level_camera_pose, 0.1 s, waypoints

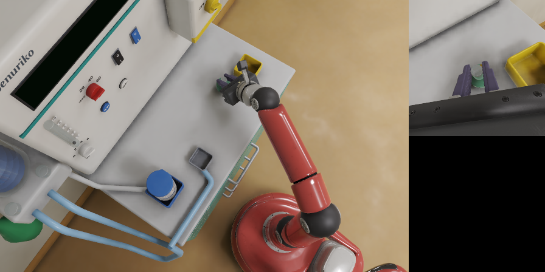R 54 1004 490, -48 64 60, 78 0 62, 21. Camera 1917, -1 96 28, 100 1 0
R514751372452564560578500562021

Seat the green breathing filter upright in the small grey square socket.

R513744371452564560578500563015
